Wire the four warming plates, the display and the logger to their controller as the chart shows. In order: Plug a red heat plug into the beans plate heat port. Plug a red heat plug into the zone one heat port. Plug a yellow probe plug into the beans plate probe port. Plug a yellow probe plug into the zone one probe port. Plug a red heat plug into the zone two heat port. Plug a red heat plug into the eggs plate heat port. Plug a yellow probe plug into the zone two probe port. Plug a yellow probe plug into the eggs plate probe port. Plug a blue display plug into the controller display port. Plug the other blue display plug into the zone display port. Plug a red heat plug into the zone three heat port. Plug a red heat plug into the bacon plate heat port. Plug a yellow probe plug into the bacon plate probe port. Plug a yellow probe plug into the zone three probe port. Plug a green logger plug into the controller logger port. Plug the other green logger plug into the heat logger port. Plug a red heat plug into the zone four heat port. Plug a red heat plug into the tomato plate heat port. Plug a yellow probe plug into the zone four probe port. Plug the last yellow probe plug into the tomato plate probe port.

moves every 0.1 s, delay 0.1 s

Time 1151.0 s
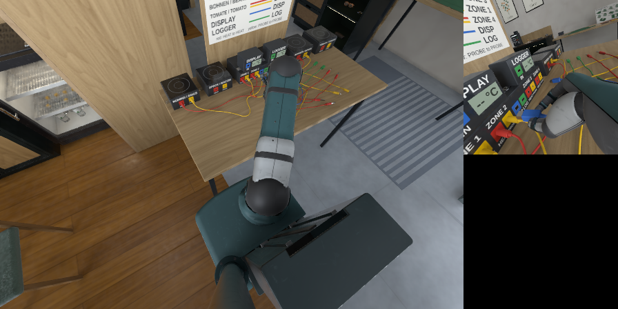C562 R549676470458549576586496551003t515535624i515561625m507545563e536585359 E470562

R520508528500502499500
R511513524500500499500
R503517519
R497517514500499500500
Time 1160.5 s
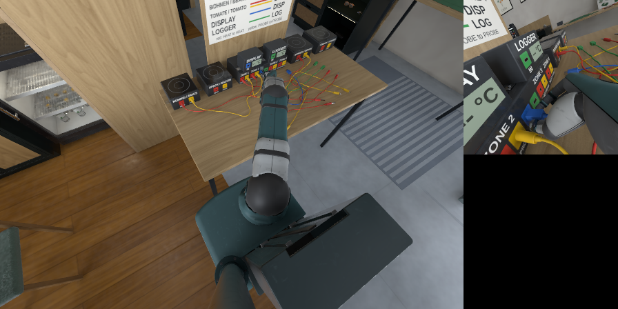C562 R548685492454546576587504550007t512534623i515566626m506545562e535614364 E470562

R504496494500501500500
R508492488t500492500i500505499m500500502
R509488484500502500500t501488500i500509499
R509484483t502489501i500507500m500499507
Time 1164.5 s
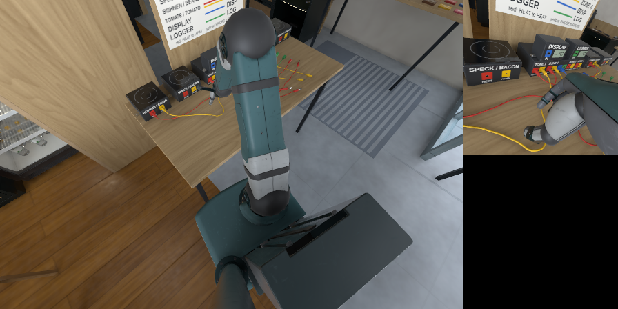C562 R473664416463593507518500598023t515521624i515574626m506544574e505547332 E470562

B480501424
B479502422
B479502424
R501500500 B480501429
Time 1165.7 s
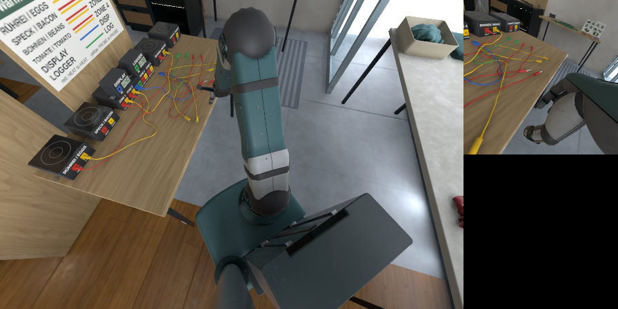C562 R472664416463593507518500598023t515521624i515574626m506544574e505547332 E470562

B510500490
B521500479
R500502502 B533499467
R500502502 B543499456
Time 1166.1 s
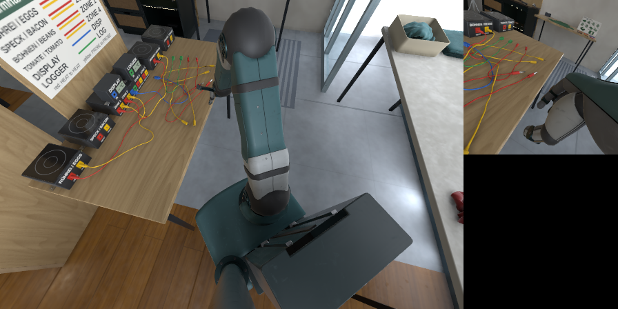C562 R472664416463593507518500598023t515521624i515574626m506544574e505547330 E470562

B551498449
B557497442
R501500501 B561497437
B564496436
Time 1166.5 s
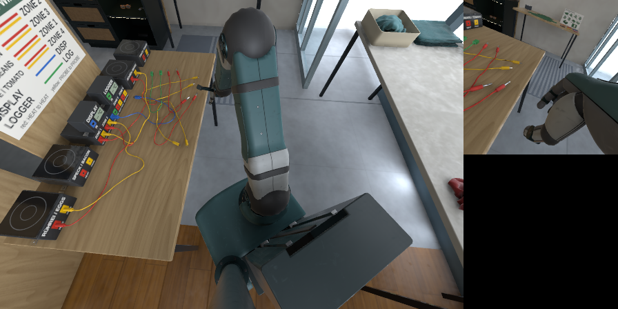C562 R473664416463593507518500598023t515521624i515574626m506544574e506547332 E470562

B564496436
B561497440
B556497445
B550497450
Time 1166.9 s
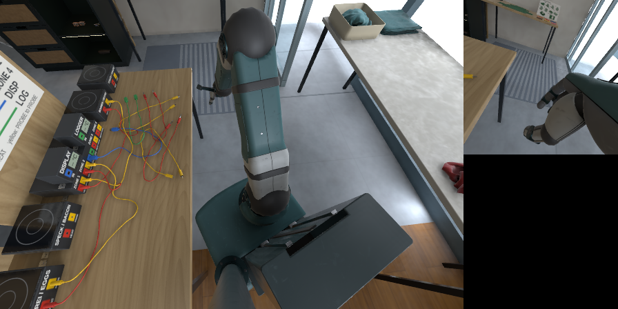C562 R473664416463593507518500598023t515521624i515574626m506544574e506547328 E470562

B542498459
R500500499 B531499470
B520499481
B509499492
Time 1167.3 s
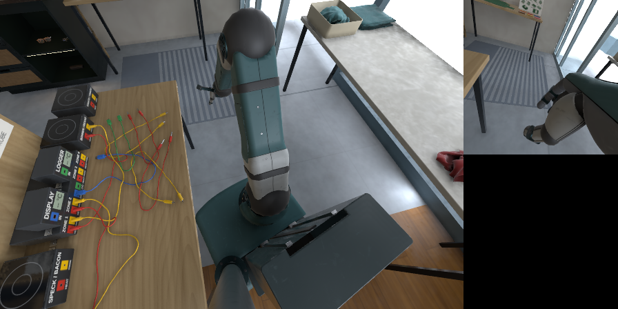C563 R473664416463593506518500598023t515521624i515574626m506544574e506547330 E470562

R500499499
hold
hold
hold
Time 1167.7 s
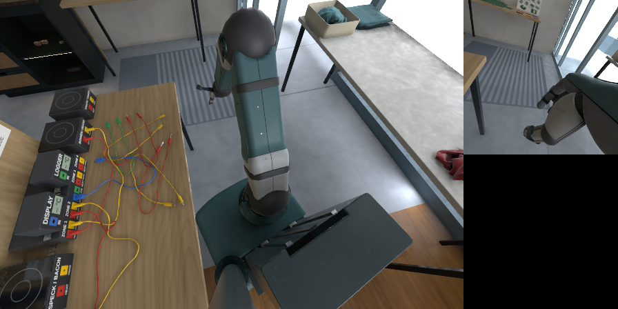C562 R472664416463593507518500598023t515521624i515574626m506544574e505547332 E470562

hold
hold
B500500500 E505500
E523500
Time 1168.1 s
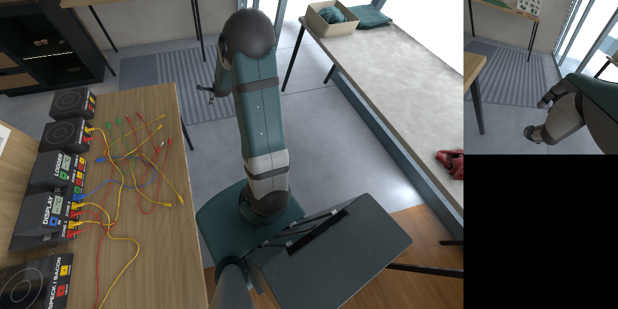C562 R473664416463593507518500598023t515521624i515574626m506544574e505547332 E470562

E551500
E584500
E614500
E636500
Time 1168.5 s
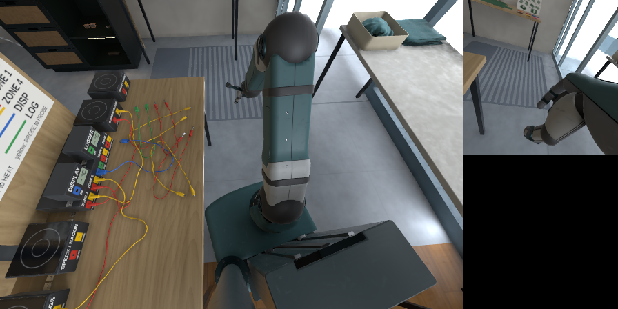C562 R517664417466593515541500591023t515521624i515574626m506544574e529547327 E484562

E649500
E651500
E643500
E625500
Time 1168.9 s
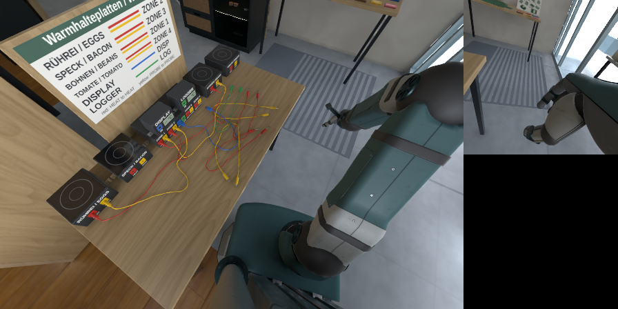C562 R634664358484593534591500542023t515521624i515574626m506544574e584547283 E526562

E599500
E566500
hold
hold
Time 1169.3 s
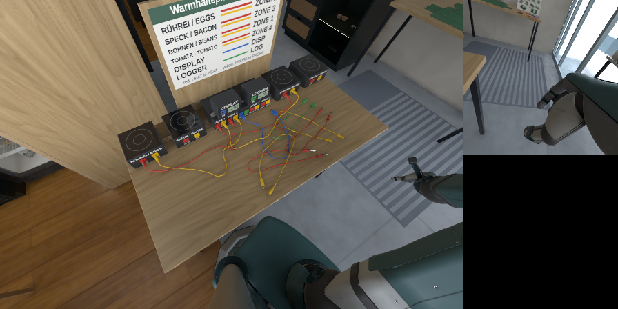C562 R669664303497593538600500508023t515521624i515574626m506544574e596547250 E546562

hold
hold
hold
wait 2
R494500508500498500500
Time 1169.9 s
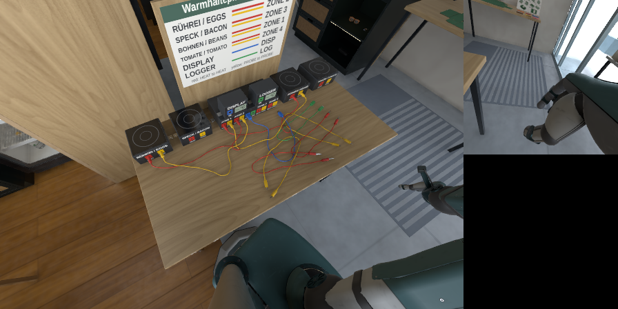C562 R670664300498593538600500506023t515521624i515574626m506544574e596547248 E547562

R486500517500496500500
R478500527500493500500
R472500536500491500500
R468500541500490500500
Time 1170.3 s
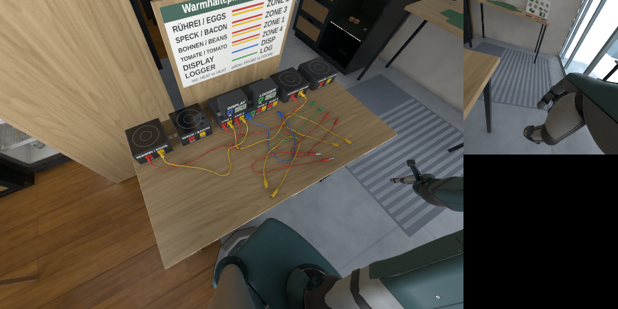C562 R663664309495593537599500514023t515521624i515574626m506544574e594547251 E547562

R466500542500489500500
R465500543500489500500
R465499544500489500500
R465499544501490500500
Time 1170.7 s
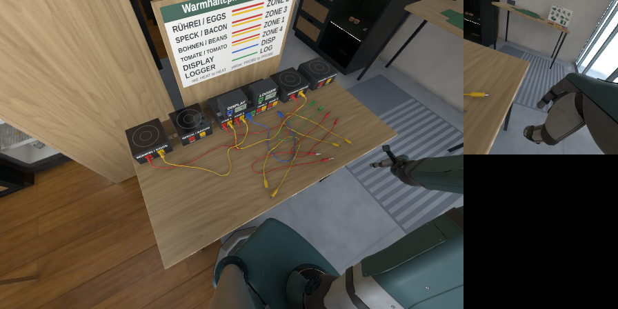C562 R647664330488593535595500532023t515521624i515574626m506544574e588548260 E547562

R465500544501490501500
R465500544500490500500
R465500544500490500500
R465499544501490500500
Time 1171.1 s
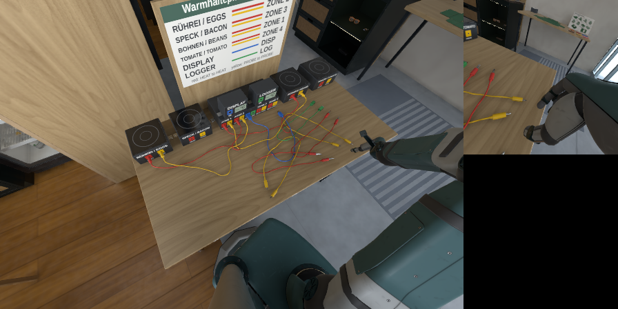C562 R634664346483593533589500545023t515521624i515574626m506544574e585549266 E547562

R465499543500490500500
R465499543500491500500
R464500544501491500500
R464500543501491500500
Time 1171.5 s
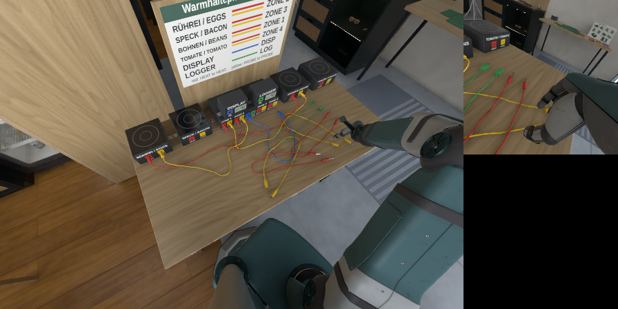C562 R617664367478593530581500559023t515521624i515574626m506544574e578554276 E547562

R465501542500492500500
R466501542500492500500
R465502543501492500500
R465502543501493500500
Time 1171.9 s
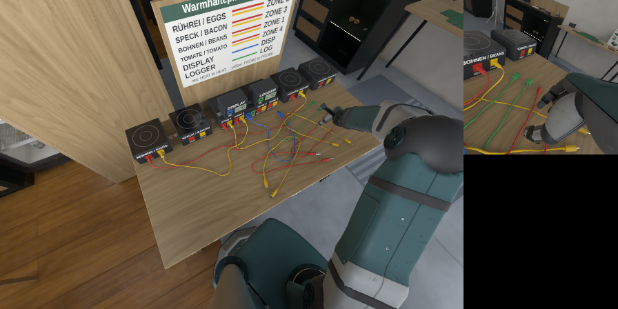C562 R604664384475593527574500568023t515521624i515574626m506544574e574560283 E547562

R466502542501493500500
R466503542501493500500
R466504542500494500500
R469509539500494500500
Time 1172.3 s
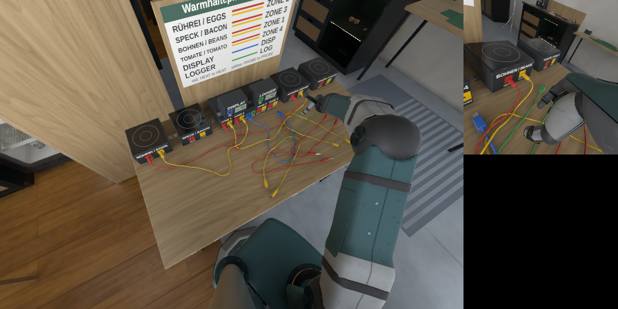C562 R589666402472593524566500575023t515521624i515574626m506544574e569570292 E547562

R473516533501495500500
R480525524501497500500
R489531514501498500500
R495528506
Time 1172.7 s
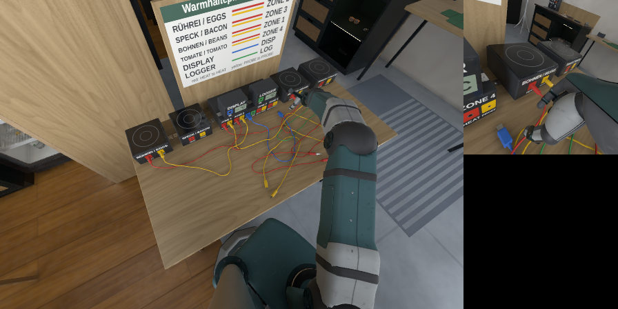C562 R578676415470593522560501580023t515521624i515574626m506544574e565589301 E547562

R499520502
R500510500
hold
hold
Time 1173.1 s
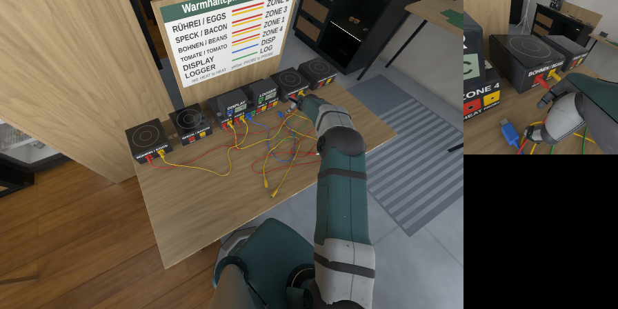C562 R578682416470593522560500580023t515521624i515574626m506544574e564593303 E547562

hold
hold
hold
R501500499
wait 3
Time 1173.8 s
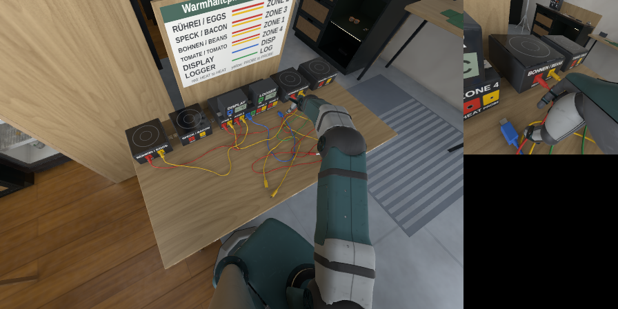C562 R578682416470593523560500580023t515521624i515574626m506544574e565592303 E547562

R493502498500499500500
R486504496500498500500
R482507495500498500500
R482511495500498500500
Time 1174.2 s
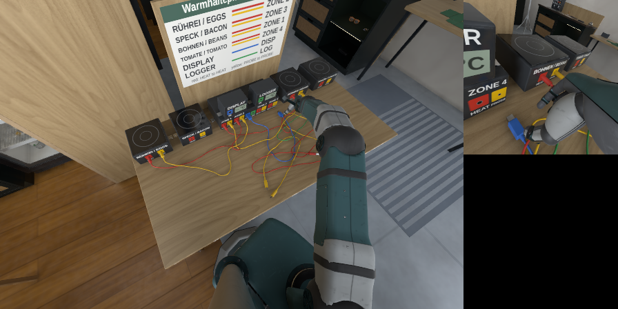C562 R573684414470593522558500581023t515521624i515574626m506544574e563591303 E547562

R486514496500498500500
R492514498
R497513499
R499511500t500506500i500493500
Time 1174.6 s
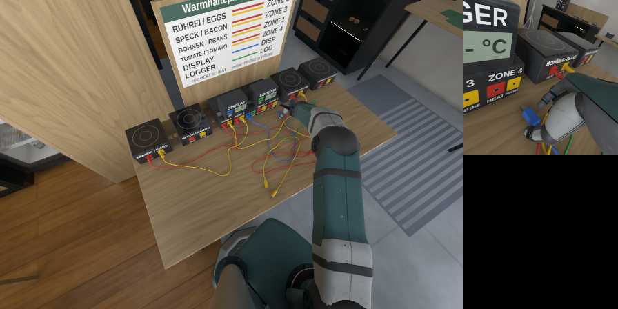C562 R569689413469593521557500582023t515521624i515574626m506544574e561593303 E547562

R500506500t500502500i500496500
Rt500508498i501492498m500500499
Rt501517496i502485496m500500497
Rt501521494i502481494
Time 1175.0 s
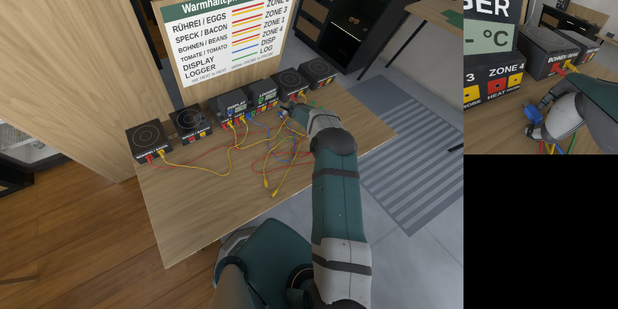C562 R569691413469593521557500582015t516526624i516566625m507544574e561595304 E547562

Rt501516496i502486496m500500497
Rt500507499i501494499m500500497
Rt500502500i500499500m500500497
Rm500500497
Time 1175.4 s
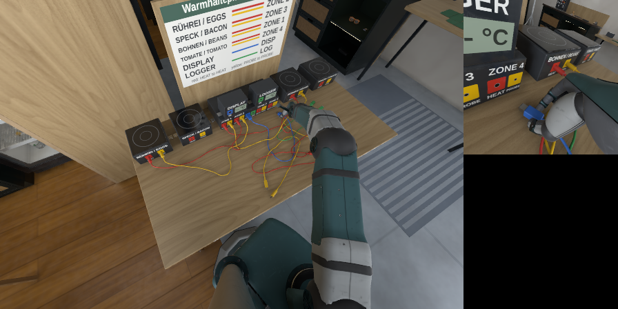C562 R569691413469593522557500582005t516533623i516561624m507544569e561595304 E547562

R500501499502503503500t500504499i500495499m500500497
R501501498505508506500m500500497
R501502497509512510500t500505499i501493498m500500497
R501502497513515514500t500504500i501495499m500500497
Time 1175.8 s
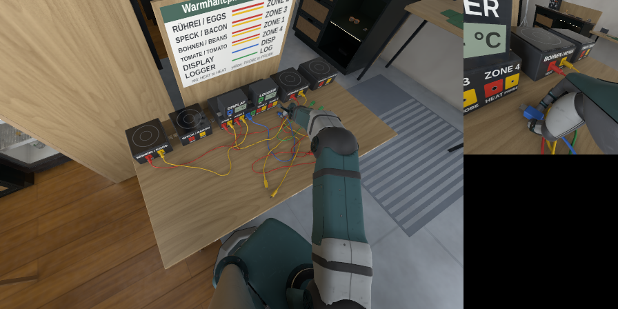C562 R569691413465589529563499577005t516533623i516561624m507544566e561594304 E547562

R501503496516516516500t500505499i501493498m500501498
R502504496518515517500t500508498i501492498
R501505497518512515500t500510497i501490497m500501499
R501505497518510514500t501512496i502488496
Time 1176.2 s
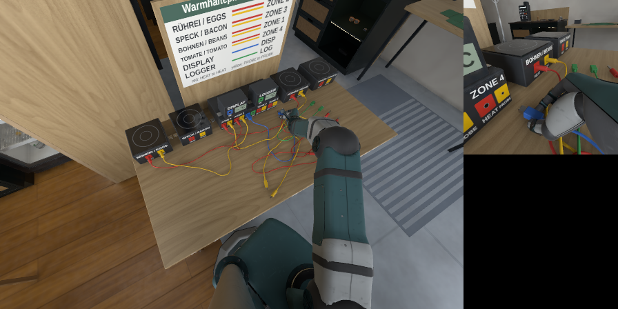C562 R569691413455566561580499559005t515533623i516561624m507545563e562594304 E547562

R501504497514507510500t501515495i502486495
R501503498510504507500t502516495i503484495
hold
hold
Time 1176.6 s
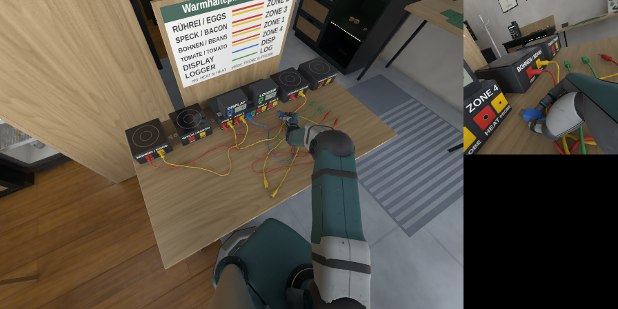C562 R569692412454550573584500554004t516534623i517561625m507545563e562598304 E547562

R500501500t502517495i502483494
Rt501515495i501485494
Rt501517494i501483493
Ri502482493
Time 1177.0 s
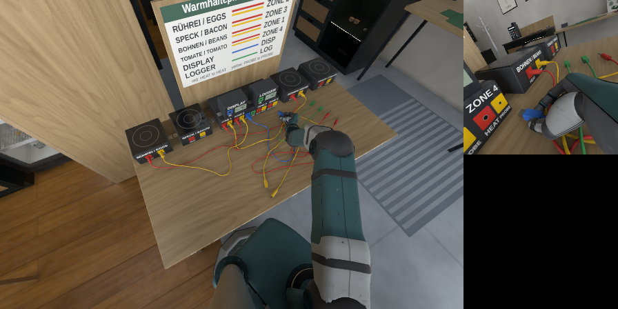C562 R569692413454550573584500554004t515534624i516560625m507545563e562598304 E547562

hold
hold
R498496496
R495492492499499500500
R491490490498498498500t502514495i502485495
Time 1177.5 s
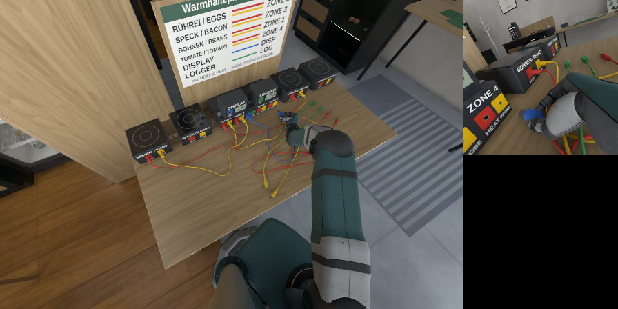C562 R569691412454550573584500554004t515534623i516560625m507545563e562597304 E547562

R489491488497497497500t501509498i501491498
R487493486495496497500t501507498i501493498
R485495486494496497500i501492498
R484496485494495496500i501491497
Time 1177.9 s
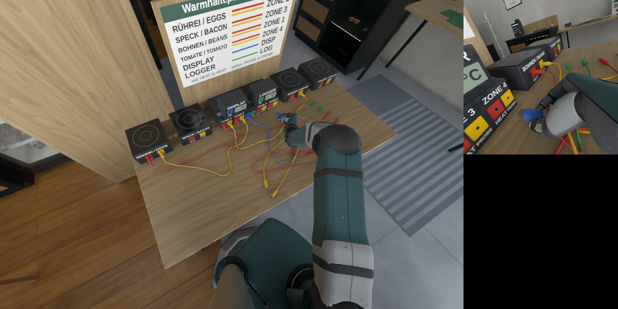C562 R564688406453556568582500557004t514534624i515561625m507545563e560589302 E547562

R485496484494495495500
R487496484495495496500
R487497483494495496500
R487497483494495495500
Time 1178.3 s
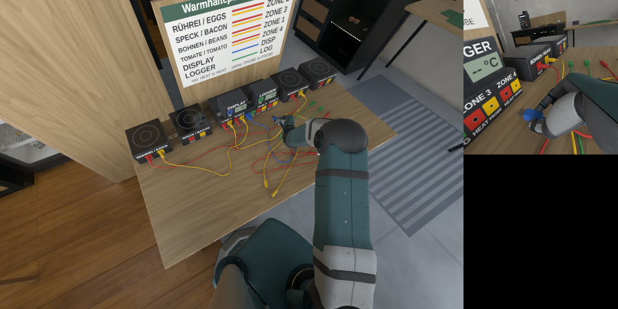C562 R558686399452564560578499562004t514534624i515561625m507545563e557582300 E547562

R488497483494495495500
R489498484495495496500
R491497487496496497500t502509498i502491498
R494498493497497498500
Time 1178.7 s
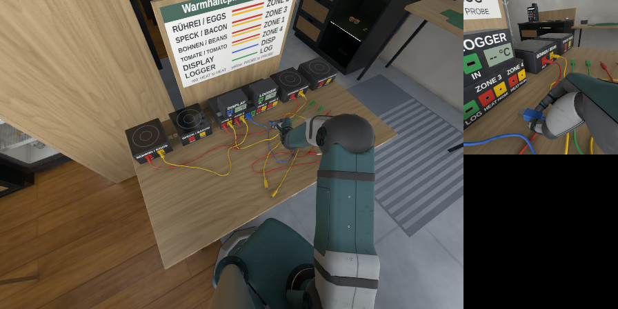C562 R553686391453572551573500568004t514534624i515561625m507545563e555575297 E547562

Rt501508498
Ri501491497
Rt502508498
hold
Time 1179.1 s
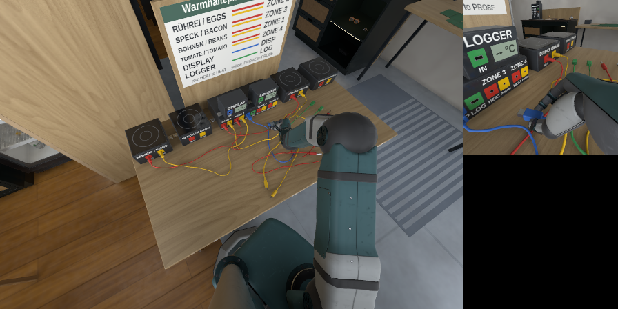C562 R552685389453574548572500570004t514534624i516561626m507545563e555573297 E547562

hold
hold
hold
hold
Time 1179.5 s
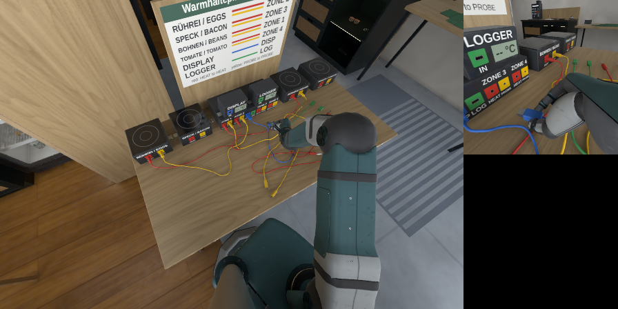C562 R552685389453574548571500570004t514534624i516561625m507545563e555573297 E547562

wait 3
Rt502510497i501490497
Rt503514495i502486495
Rt503515495i502485495
hold
hold
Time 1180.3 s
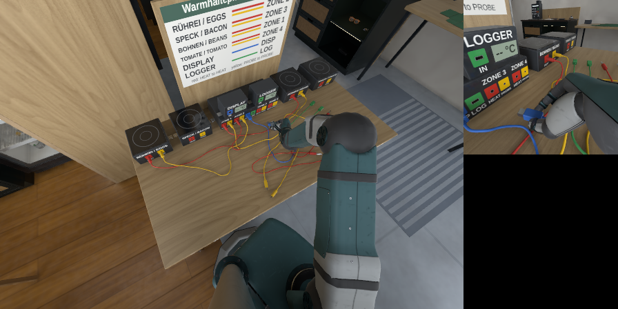C562 R552685389453574548571500570004t515534624i516561625m507545563e555573297 E547562

hold
hold
hold
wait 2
B496500499
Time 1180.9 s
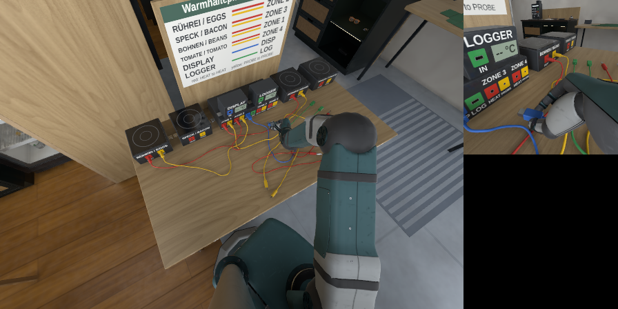C562 R552685389453574548571500570004t515534624i516561625m507545563e555573297 E547562

B488500496
B478500493
B469500489
B460501486
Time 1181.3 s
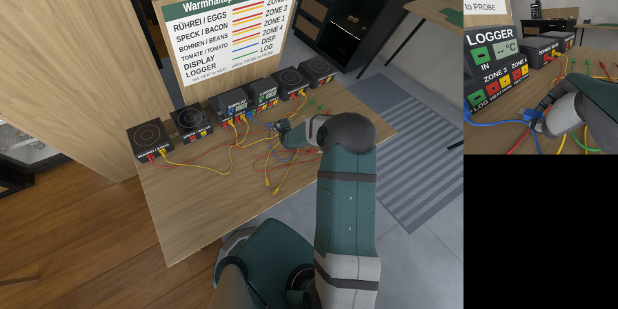C562 R552685389453574548571500570004t515534624i516561625m507545563e554573296 E547562

B452501484
B445501484
B440501482
B436501479
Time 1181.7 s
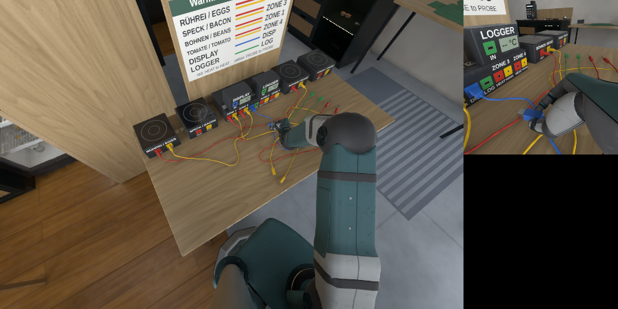C562 R552685389453574548571500570004t515534624i516561625m507545563e554573297 E547562

B434501478
R501500499 B433501478
B434501478
R501500500500500500500 B435502479
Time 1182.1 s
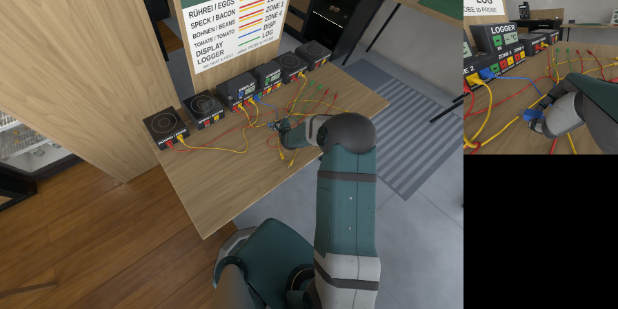C562 R552685389453574548571500570004t515535624i516561625m507545563e555573297 E547562

B439501480
R501500500 B443501483
R500500500 B450501484
B458501486
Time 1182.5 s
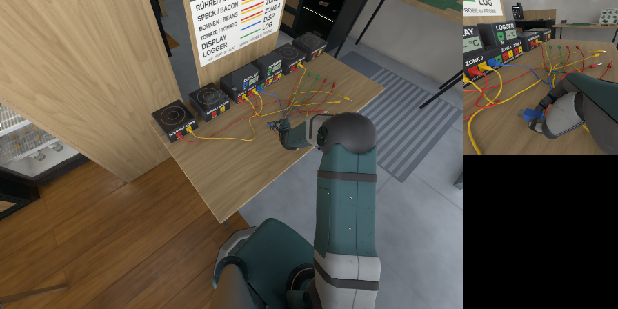C562 R552685389453574548571500570003t515535624i516561625m507545563e554573295 E547562

B466501490
B475500494
B485500497
Rt503517495i503481493
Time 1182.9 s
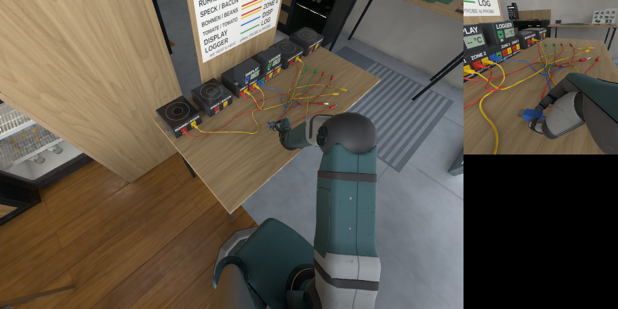C562 R552685389453574548571500570003t514535624i516561625m507545563e555573297 E547562

Rt503513496i502484494
hold
hold
hold
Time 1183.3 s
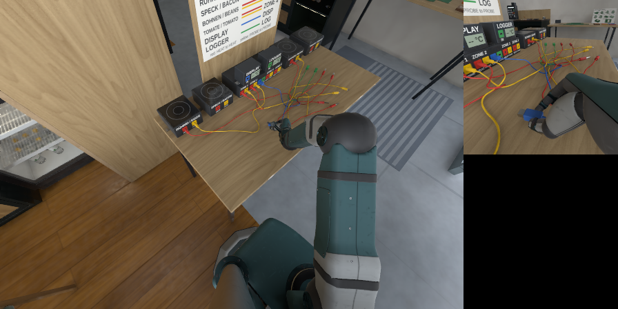C562 R552685389453574548571500570003t514535624i515561625m507545563e555573297 E547562

hold
R502500500 B500500501
R503500499500501500500 B500500503
R505500499 B500500506
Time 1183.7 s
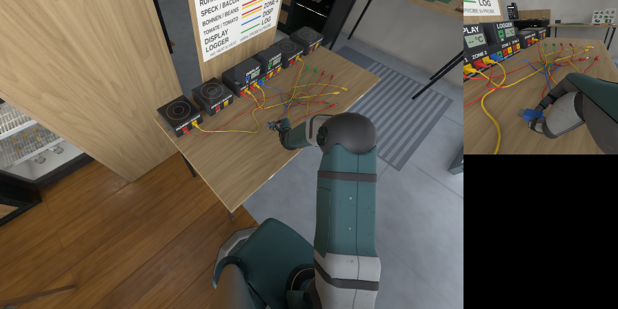C562 R552685389453574548572500570003t515535624i515561625m507545563e555573297 E547562

R506499499500501500500 B501500509
R507499498500501500500 B501500511
R510500498500502500500 B501500513
R513500498500502500500 B501500516
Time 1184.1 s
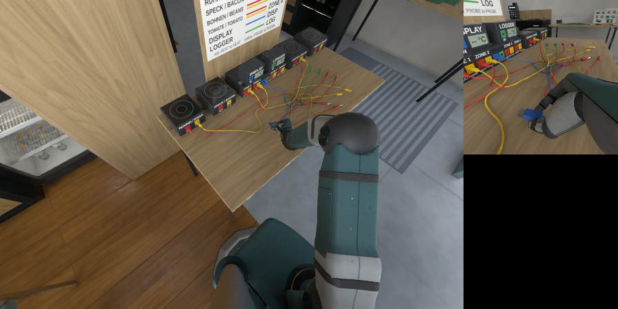C562 R555685389454574549573500569003t515535624i515561625m507545563e556573296 E547562

R515500497500503500500 B501500518
R517500496500503500500t503515495i503483494 B501500519
R520500496500503500500t503514496i503485495 B501500520
R522500495500504500500 B501500522
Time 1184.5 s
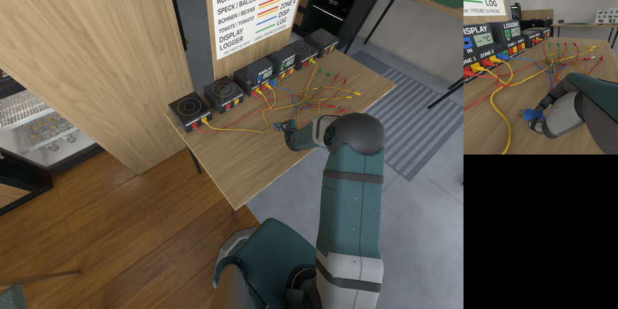C562 R562685388456574551575500566003t515535624i516561625m507545563e559573296 E547562

R523500495500504500500t503515495i503483494 B501500522
R525499494500504500500 B501500523
R526499494500505500500t503513495i501484494 B501500523
R526500493500505500500 B501500523
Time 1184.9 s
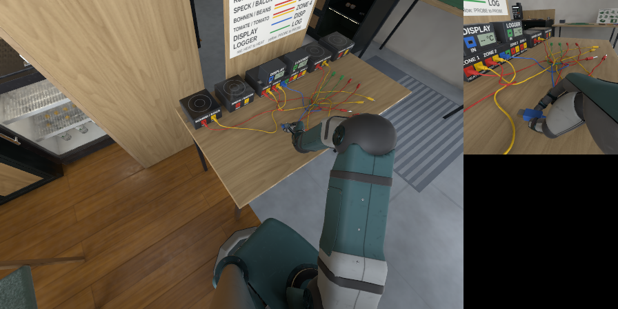C562 R570685386459574553579500561003t514535624i517561626m507545563e563572295 E547562

R526500492500504499500t503513496 B501500522
R527500492500505499500 B502500521
R526500492500505500500t504517494i503481493 B502500519
R524500492500505500500t504515495i503484494 B501500518
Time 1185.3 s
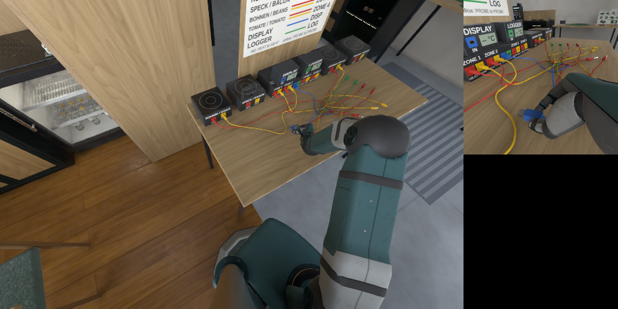C562 R582685383463574556583499556004t514534624i515561625m507545563e568572294 E547562

R523499492500504500500t504514496i503485495 B500500516
R520499492500504500500t503514496 B501500514
R519500493500503500500 B501500512
R517501494499503500500 B501500509
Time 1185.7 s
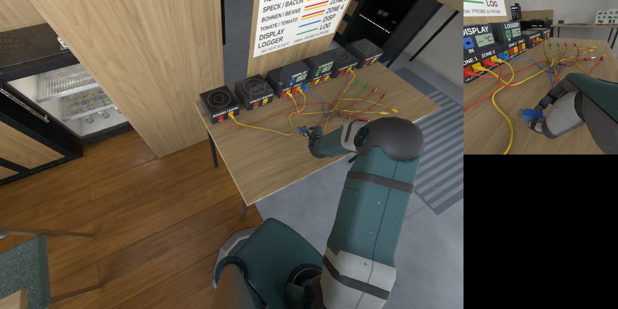C562 R592685380466574558586500550003t515535624i517561625m507545563e573571292 E547562

R514500495500503500500 B500500506
R512499496 B500500504
R509500496500501499500
R507500497500501500500
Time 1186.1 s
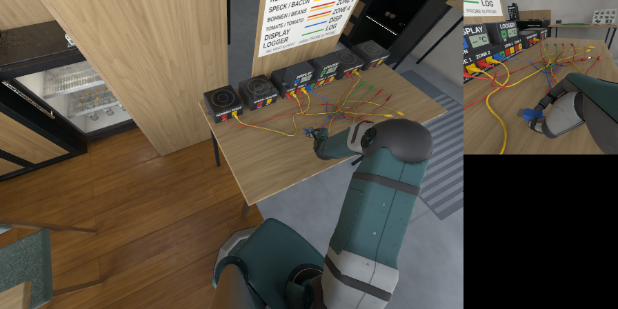C562 R598685378469574559588499547003t515535624i517561626m507545563e576571291 E547562

R505500498500501500500
R503500498
hold
hold
